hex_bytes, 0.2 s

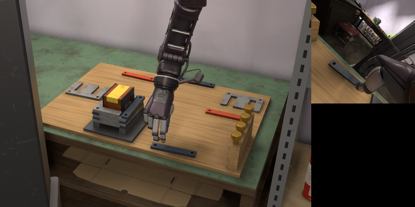R 26 641 928, 0 100 0, -33 0 -95, 27, tips 13 20 104, 20 59 105, 5 60 105, -8 34 55, -18 33 50. Base. Camera 700, 1 51 86, 100 -1 0

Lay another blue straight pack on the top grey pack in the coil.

85D83281E800800800A8C800800800800800800800800800800800800800800800800800800
